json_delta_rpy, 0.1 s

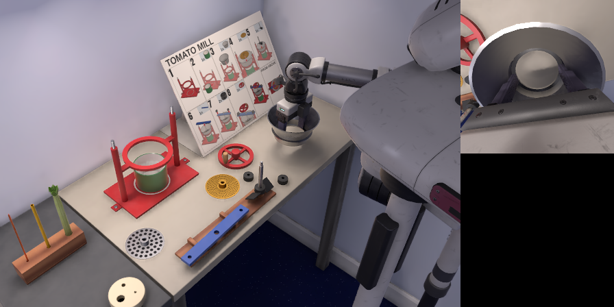R 680 -126 891, 0 -1 -100, 17 -98 1, 82. Base. Camera -165 674 1802, 62 -42 -66, -56 -83 0

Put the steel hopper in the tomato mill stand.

{"arm": {"position": {"x": -10.4, "y": 17.4, "z": 11.9}, "grip": 0.76}}
